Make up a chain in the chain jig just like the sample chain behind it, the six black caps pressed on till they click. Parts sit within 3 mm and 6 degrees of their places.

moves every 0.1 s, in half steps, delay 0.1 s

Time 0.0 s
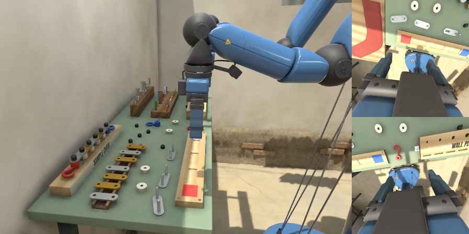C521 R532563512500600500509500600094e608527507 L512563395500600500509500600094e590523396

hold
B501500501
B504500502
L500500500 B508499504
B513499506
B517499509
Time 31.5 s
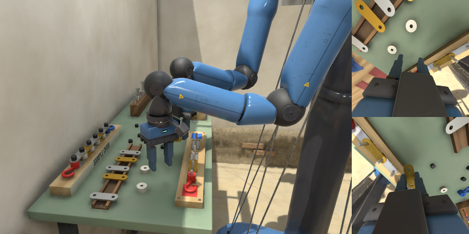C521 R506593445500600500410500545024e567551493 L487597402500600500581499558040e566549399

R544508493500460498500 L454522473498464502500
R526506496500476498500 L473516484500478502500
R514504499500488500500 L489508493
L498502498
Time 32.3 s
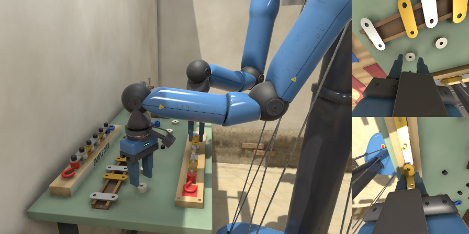C521 R517595443500600500401500512024e573552497 L476602395500600500561500579040e556545397

R500510500 L502532500
R500512500 L500528500500498500460
R500518500 L500518500
R500526500 L500506500
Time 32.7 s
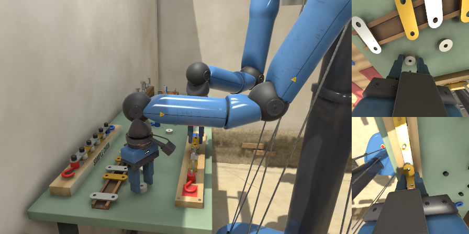C521 R517597443500600500401500512024e573552497 L476608395500600500560500580040e556545397

R500532500
R500530500500500500510
R502520500500500500509
R502510500
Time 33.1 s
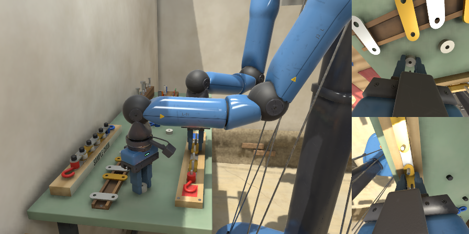C521 R516603443500600500401500512024e574552498 L476609395500600500560500580027e556545397

L502496502
L506490504
L515480511
R500498500 L523470518
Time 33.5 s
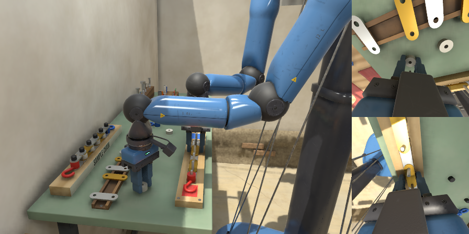C521 R517605443500600500401500512033e574552498 L477608396500600500560500580027e557545397

R500494500 L532464524
R500490500 L540464531
R500482502500502500500 L545468533
R498470504500504500500 L545476533
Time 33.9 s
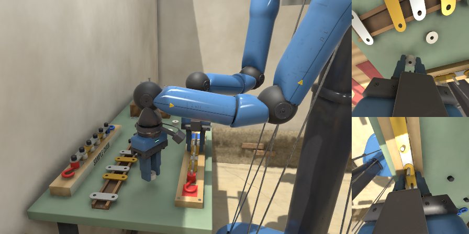C521 R516604443500600500401500512033e574552498 L483601401500600500560500580027e563548398

R491454519500512500500 L545482535
R483446537500522500507 L545482535
R470460560500538500500 L543482533
R460482579500552500500 L543484533
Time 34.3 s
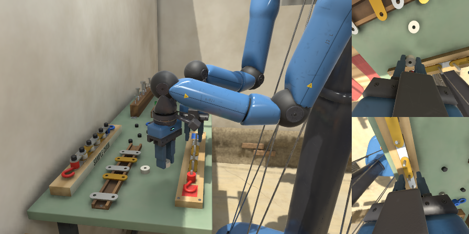C521 R514594447500600500402500522033e574552498 L493596408500600500560500580027e572550400

R455502590500558500500 L545488535
R453514596500560500500 L545488535
R453522596502560500500 L545490533
R453526594502560500500 L545494533
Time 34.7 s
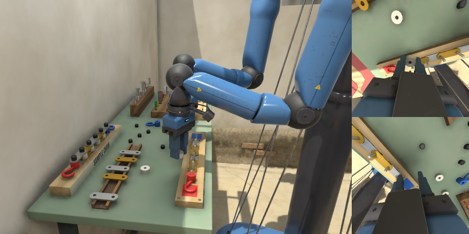C521 R505593466500600499420501560040e575553501 L503593416500600500560500580027e580552400

R454528588502556500500 L540500531
R460530579502550502500 L536506527
R470526558502536502500 L526508520
R483518535502522500500 L515506511
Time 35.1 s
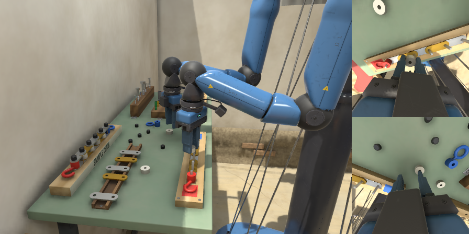C521 R495600485500600500452501588040e572553503 L512593423500600500560500580027e586553400

R491508515500512500500 L508504505
R498502504
R500500500
hold
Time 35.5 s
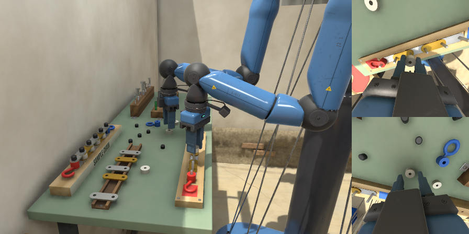C521 R493602490500600499462501592040e571552503 L514594424500600500560500580027e588553399

R500502500
R500512498 L498504500
R502524498 L498508500
R502530498 L500510500
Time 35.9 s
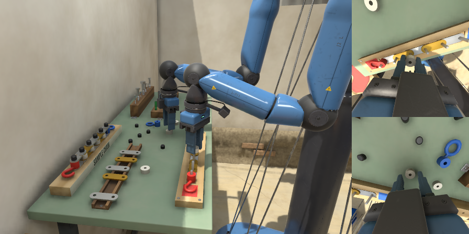C521 R493604490500600500461500592040e571552503 L514595424500600500560500580027e588553399

R500530498500500500460 L502512500
R500520500 L500518500
L500524500
R502500500 L500528500
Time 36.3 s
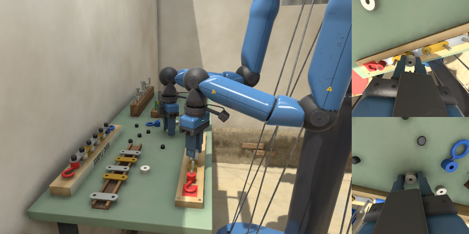C521 R493609490500600500461500592040e571552503 L514598424500600500560500580027e588553399

L500526500500500500510
R500500500 L502518500
R500500500 L500508500
R502496498 L500502500
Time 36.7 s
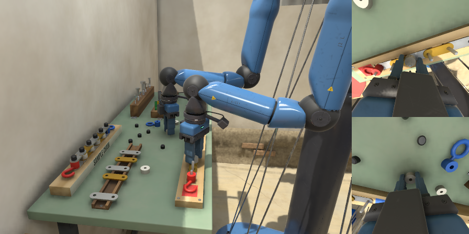C521 R493609490500600500461500592027e572552503 L514603424500600500560500580037e589553399

R504490496
R509480485
R516468473
R525460458 L500496500
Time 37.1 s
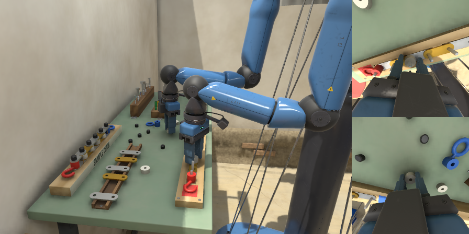C521 R494606487500600500461500592027e572553503 L514603424500600500560500580037e589553399

R530460450 L500490500
R532466445500500500500 L502480500
R532474445 L500470500
R532478445 L486460497
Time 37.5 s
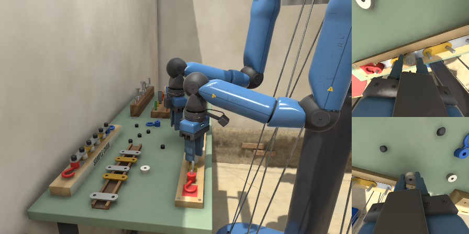C521 R501598476500600500462500592027e575553503 L514600424500600500560500580037e589553399

R532480445 L469458494500500500503
R532482445 L445472492
R532486447 L421490488
R532488445 L403508485
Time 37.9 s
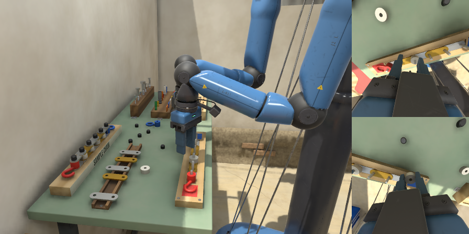C521 R508594464500600500462500592027e576553502 L505593423500600500560500580040e582552401

R530490446 L396522484
R528496450 L400530483
R527504456 L411532485
R520508466 L437528491
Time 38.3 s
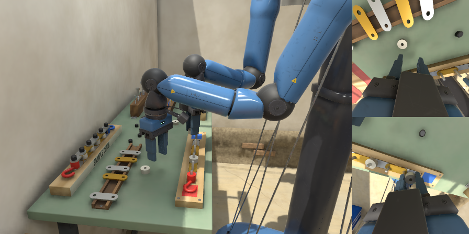C521 R515592453500600500462500592027e576553501 L483598419501600500560499580040e563548404

R512506479 L464520495
R507504491 L484510497
hold
hold
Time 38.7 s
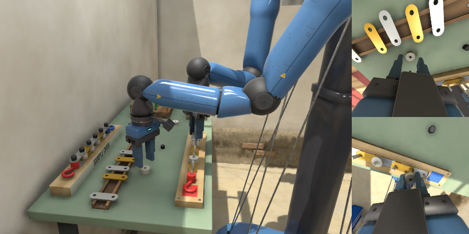C521 R517594449500600500462500592027e576553500 L476602418501600500560499580040e554544404

hold
R498504500 L500514500
R498508500 L502528500
R500510500 L502532500
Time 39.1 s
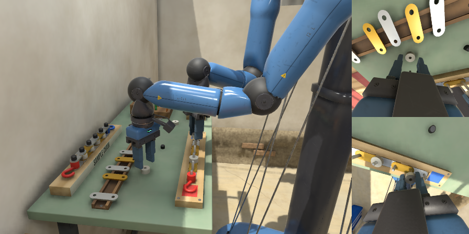C521 R517595449500600500462500592027e576553500 L476604418500600500560500580040e554544404

R500512500 L500528500500502500460
R500518500 L500518500
R500524500
R500528500
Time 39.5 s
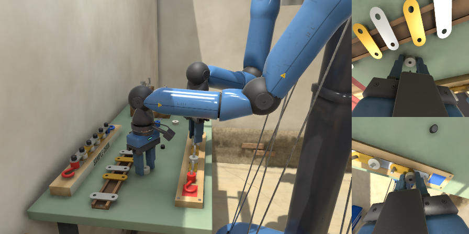C521 R517598449500600500462500592027e576553501 L476609418500600500561500579030e554544404

R500526500500500500510
R500518500
R500508500
L502496500
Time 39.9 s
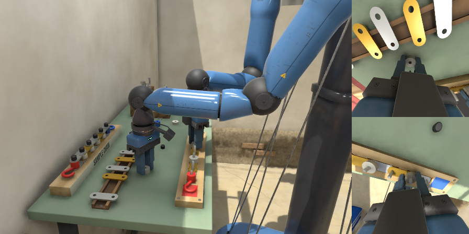C521 R517603449500600500462500592037e577553501 L476609418500600500561500579027e554544404

L506490500
L514478497
R502498500 L522468496
R502494500 L532464494
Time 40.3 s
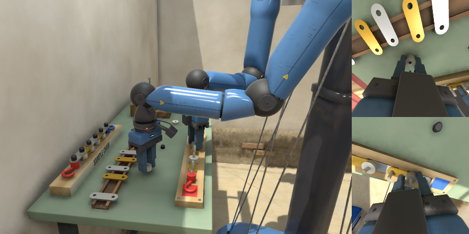C521 R517603449500600500462500592037e577553501 L478606418500600500561500579027e556545404

R500490500 L540466493
R500480500 L542470493
R500470502 L542476493
R499464508 L544480493
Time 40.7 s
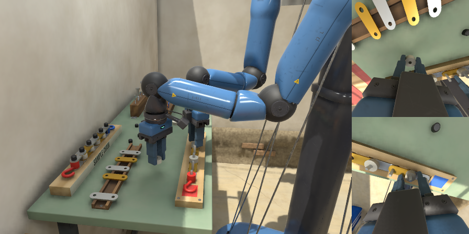C521 R517600449500600500462500592037e577553501 L486599416500600500561500579027e564548403

R496464520500500500503 L544482493
R487472547 L542484495
R480482576 L542484495
R473490598 L542484493
